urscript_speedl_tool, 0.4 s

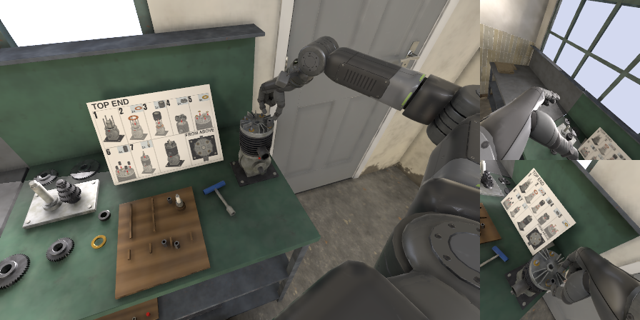R 93 396 590, 0 100 0, -70 0 71, 13, tips 15 29 125, 15 70 124, 6 44 74, -10 40 66, -21 39 59. L -454 41 -33, 7 43 90, 100 3 -9, 96, tips 15 12 123, 21 -106 124, 4 -106 125, -13 -107 122, -28 -104 102. Base. Head -34 45. Camera 1473, 0 71 70, 100 0 0

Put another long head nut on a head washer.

speedl(in_tool([0.160, -0.007, 0.019, 0.00, 0.00, 0.38]), a=5) # right
rq_move(207) # right
set_thumb([0.000, -0.007, -0.001]) # right
set_index([0.000, 0.016, -0.001]) # right
set_middle([0.000, 0.000, 0.002]) # right
set_ring([0.000, 0.000, 0.000]) # right
set_little([-0.001, -0.001, 0.004]) # right
speedl(in_tool([0.000, 0.000, 0.000, 0.00, 0.00, 0.00]), a=5) # left
rq_move(0) # left
set_thumb([0.000, 0.000, 0.000]) # left
set_index([0.000, 0.000, 0.000]) # left
set_middle([0.000, 0.000, 0.000]) # left
set_ring([0.000, 0.000, 0.000]) # left
set_little([0.000, 0.000, 0.000]) # left
set_base([0.000, 0.000, 0.000])
set_head([0.00, 0.00])
